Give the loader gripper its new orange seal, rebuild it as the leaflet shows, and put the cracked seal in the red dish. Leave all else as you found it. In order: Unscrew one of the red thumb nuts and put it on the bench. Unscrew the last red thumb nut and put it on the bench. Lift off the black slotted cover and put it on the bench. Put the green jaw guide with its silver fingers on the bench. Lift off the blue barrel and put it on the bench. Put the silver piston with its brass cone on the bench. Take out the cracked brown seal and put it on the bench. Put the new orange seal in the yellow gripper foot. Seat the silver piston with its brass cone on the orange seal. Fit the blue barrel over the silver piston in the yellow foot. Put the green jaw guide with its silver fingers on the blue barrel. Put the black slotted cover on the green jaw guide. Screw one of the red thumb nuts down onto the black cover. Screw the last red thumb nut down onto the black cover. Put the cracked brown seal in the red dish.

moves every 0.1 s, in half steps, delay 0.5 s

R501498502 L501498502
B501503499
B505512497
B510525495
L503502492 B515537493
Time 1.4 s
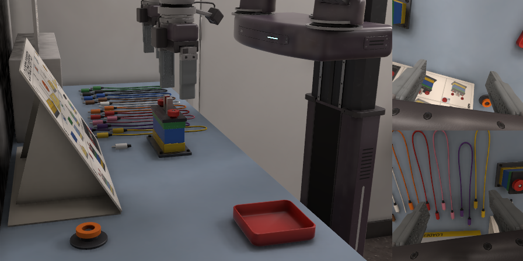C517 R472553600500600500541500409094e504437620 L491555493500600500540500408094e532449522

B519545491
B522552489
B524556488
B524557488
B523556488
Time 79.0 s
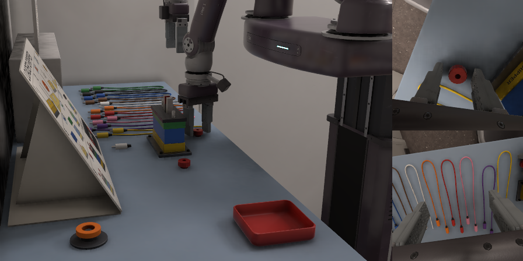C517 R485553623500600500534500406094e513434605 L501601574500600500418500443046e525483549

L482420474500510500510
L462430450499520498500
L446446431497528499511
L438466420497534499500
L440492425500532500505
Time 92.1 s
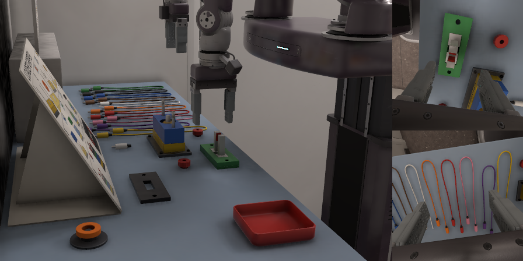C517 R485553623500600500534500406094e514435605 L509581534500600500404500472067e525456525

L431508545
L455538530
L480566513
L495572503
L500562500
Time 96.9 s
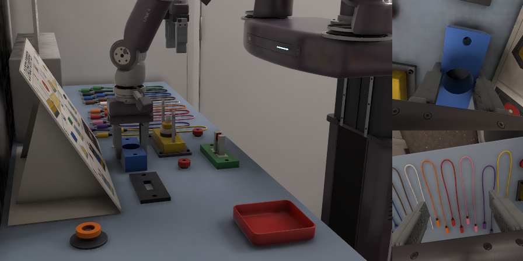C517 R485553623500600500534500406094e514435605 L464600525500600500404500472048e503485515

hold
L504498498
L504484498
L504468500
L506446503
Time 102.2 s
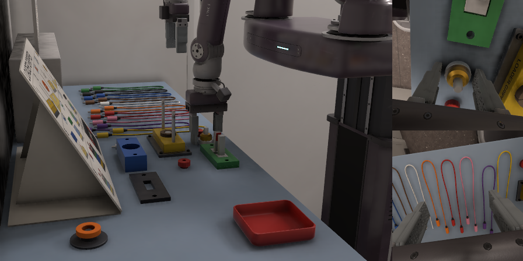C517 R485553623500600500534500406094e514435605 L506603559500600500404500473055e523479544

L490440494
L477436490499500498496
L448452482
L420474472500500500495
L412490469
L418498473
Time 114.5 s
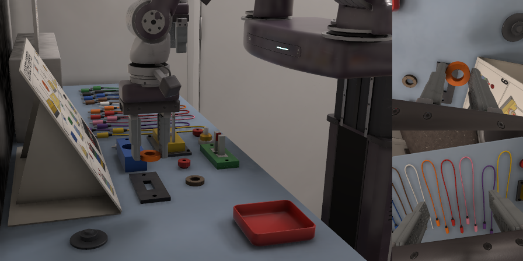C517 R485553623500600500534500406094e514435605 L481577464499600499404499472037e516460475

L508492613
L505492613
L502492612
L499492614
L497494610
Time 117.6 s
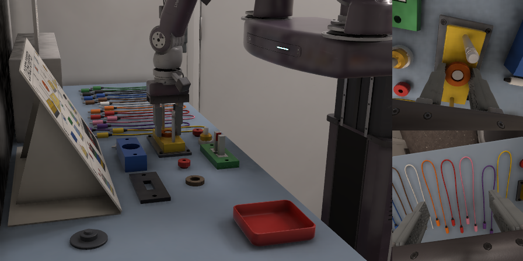C517 R485553623500600500534500406094e514435605 L483595551501600500404501472038e514478533

hold
L504496498
L504482498
L504466500
L519460506
L539464509
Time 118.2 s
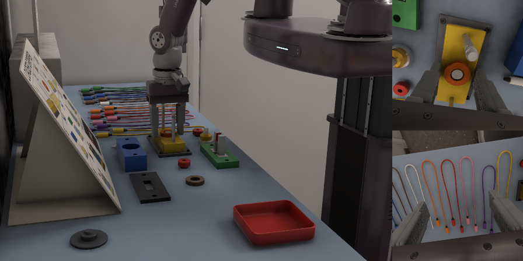C517 R485553623500600500534500406094e514435605 L483595551500600500404500472053e514478533

L563478517
L579494522500502500503
L582500523
L574502520
L552510513
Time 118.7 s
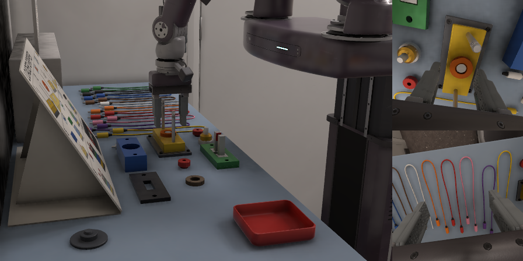C517 R485553623500600500534500406094e514435605 L485589552500600500404500472053e516473533

L528516506
L512514501
hold
hold
hold
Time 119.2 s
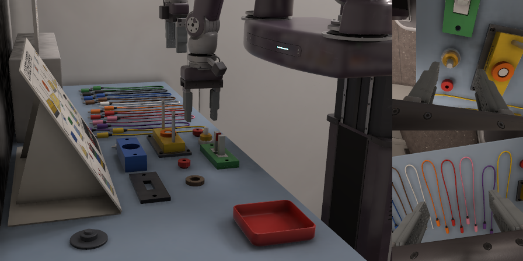C517 R485553623500600500534500406094e514435605 L504588558500600500404500473056e526466539

hold
hold
L502516499
L502536499
L502546499
L502546499
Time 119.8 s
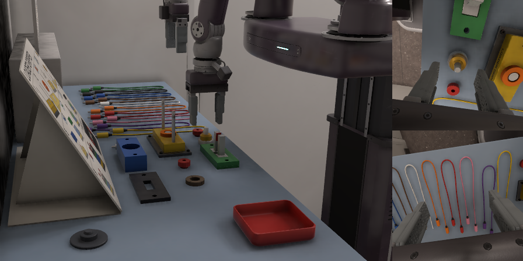C517 R485553623500600500534500406094e514435605 L506590559500600500404500473056e527468540

L501536497
L501522497
L502508499
hold
hold
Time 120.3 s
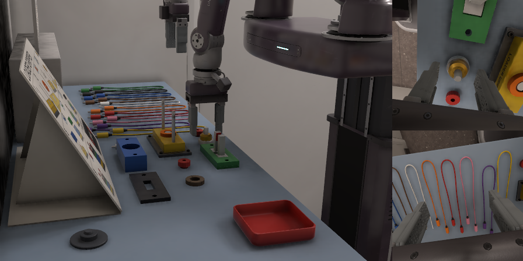C517 R485553623500600500534500406094e514435605 L506598559500600500404500473056e525473542

L502498499500500500478
hold
hold
hold
L502500499501500502495
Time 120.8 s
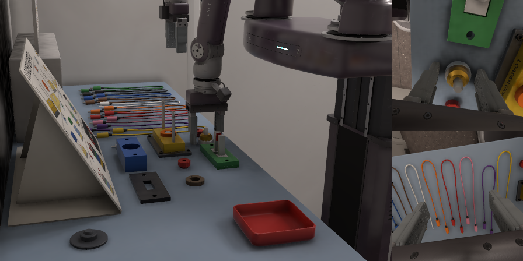C517 R485553623500600500534500406094e514435605 L506602559500600500404500473056e524479543

hold
hold
L495478496
L485454492
L456442485
L427440477
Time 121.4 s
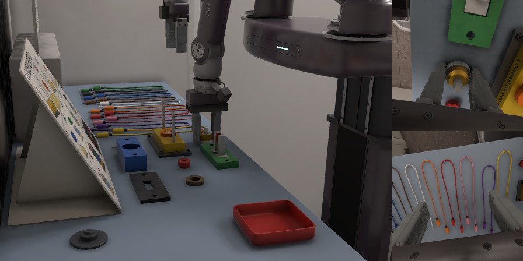C517 R485553623500600500534500406094e514435605 L506602559500600500404500473038e524478543

L415446472
L415458475
L438486481
L464512487498498501500
L486524494
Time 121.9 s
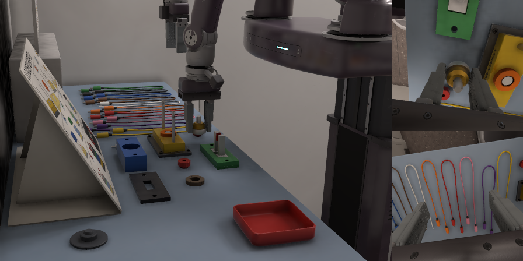C517 R485553623500600500534500406094e514435605 L500593557500600501404500473038e523472540

L497524499
L502514499
hold
L504498498
hold
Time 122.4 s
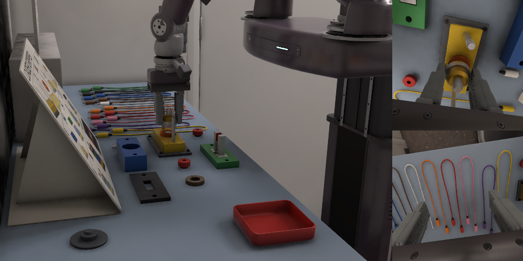C517 R485553623500600500534500406094e514435605 L483589552500600500404500472038e516472532

hold
hold
L502500499
L502502499
L502504499
L502504499
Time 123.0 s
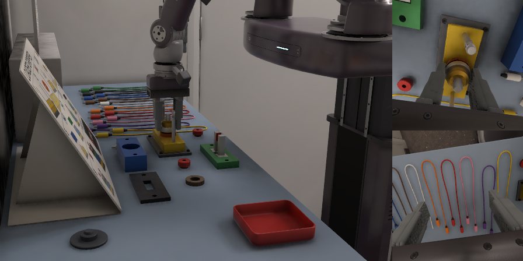C517 R485553623500600500534500406094e514435605 L483592552500600500404500472038e515475533

hold
hold
hold
L502498499
hold
hold
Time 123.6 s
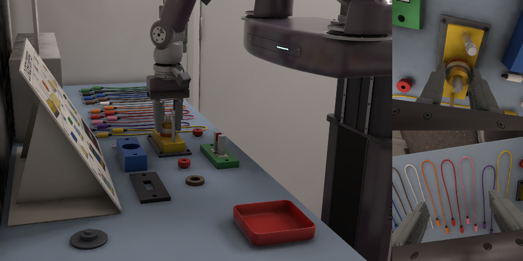C517 R485553623500600500534500406094e514435605 L483593552500600500404500472038e515475533

hold
L502498499500500500517
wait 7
L502492499
L504476498
L502456495
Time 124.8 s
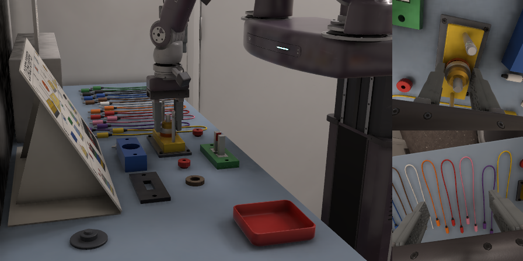C517 R485553623500600500534500406094e514435605 L483593552500600500404500472054e515475533

L497436490
L485428476500500500503
L468436451
L455458431499500498503
L448492426
L448522426500500500503
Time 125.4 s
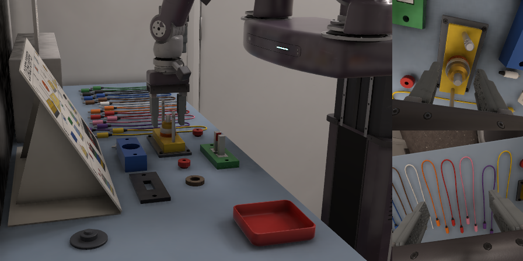C517 R485553623500600500534500406094e514435605 L483588551500600500404500472055e516471532

L450544427
L459550438
L474544459
L489532479
L497516490
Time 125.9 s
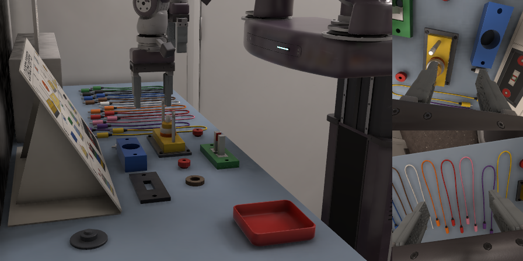C517 R485553623500600500534500406094e514435605 L473575538500600500404500472061e514463521

L501504497
hold
hold
L502518499
L502538499
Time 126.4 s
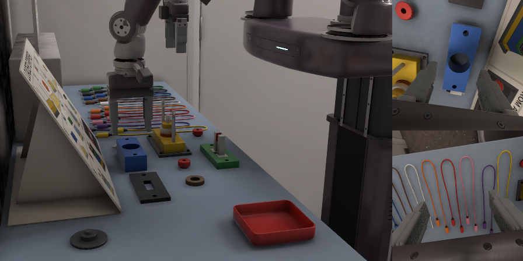C517 R484553623500600500534500406094e514435605 L464586525500600500404501472064e506474514

L502548499
L502548499
L502536499
L504522498
hold
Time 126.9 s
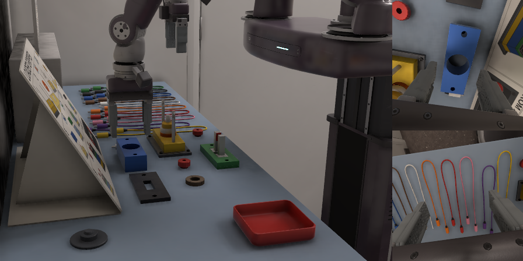C517 R485553623500600500534500406094e514435605 L464589525500600500404500472064e506476514

L502502499
hold
L502498499500500500479
hold
hold
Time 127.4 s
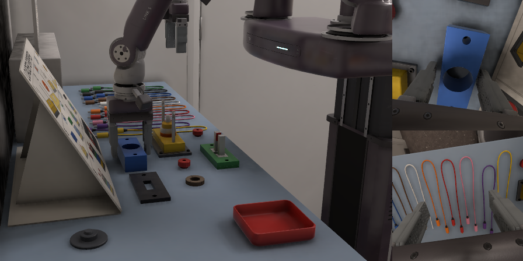C517 R485553623500600500534500406094e514435605 L464600525500600500404500472064e504485515

hold
hold
L504498498500500500494
hold
hold
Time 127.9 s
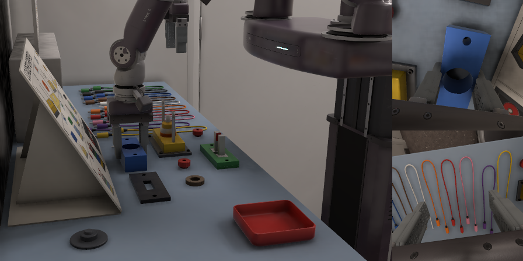C517 R485553623500600500534500406094e514435605 L464600525500600500404500472048e503486515

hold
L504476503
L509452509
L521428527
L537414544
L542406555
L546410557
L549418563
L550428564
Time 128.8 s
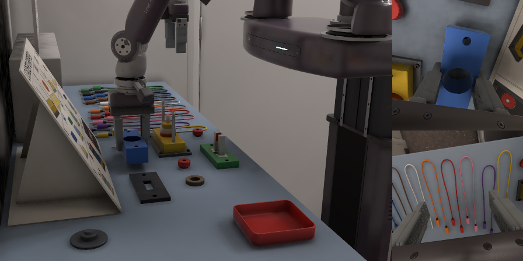C517 R484553623500600500534500406094e514435605 L465594526500600500404500472048e505481515

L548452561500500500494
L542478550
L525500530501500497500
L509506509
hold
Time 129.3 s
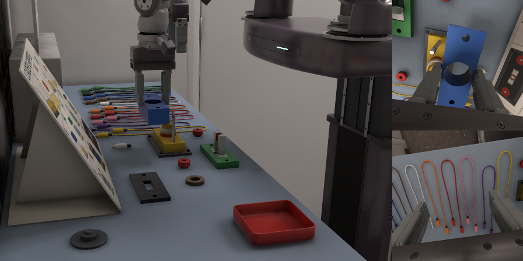C517 R485553623500600500534500406094e514435605 L476571542499600500404499472049e516462523

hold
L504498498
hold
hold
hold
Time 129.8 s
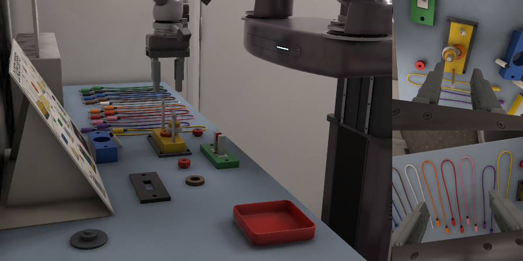C517 R485553623500600500534500406094e514435605 L483568551500600500404500472043e522457528

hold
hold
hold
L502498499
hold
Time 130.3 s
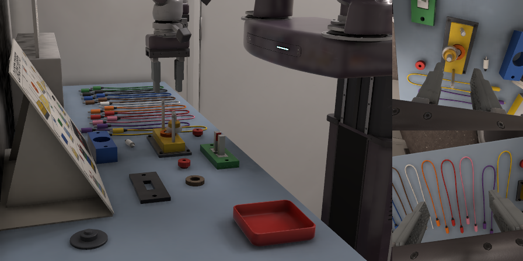C517 R485553623500600500534500406094e514435605 L483568551500600500404500472043e522457528

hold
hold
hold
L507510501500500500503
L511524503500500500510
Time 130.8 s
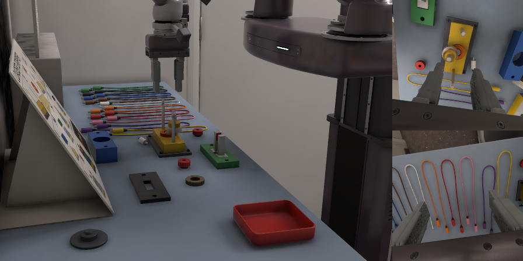C517 R485553623500600500534500406094e514435605 L483568551500600500404500472043e522457528

L517538507
L520548508
L516542505
L511528503
L505512502
